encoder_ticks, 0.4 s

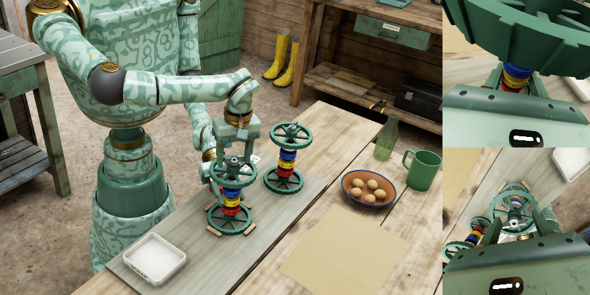R joints 86 15 -89 70 117 -106 120, 537 -77 247, 0 -1 -100, -52 -85 1, 64. L joints 15 -6 -37 75 -18 -27 36, 531 -65 98, 83 -41 -38, -44 -90 -1, 51. Torso joints 416. Base. Camera 1066 -804 939, -50 64 -59, 76 64 5
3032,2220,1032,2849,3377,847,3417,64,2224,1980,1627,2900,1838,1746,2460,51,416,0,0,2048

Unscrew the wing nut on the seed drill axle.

3025,2203,1027,2857,3366,858,3437,64,2223,1980,1627,2899,1837,1747,2460,41,415,0,0,2048
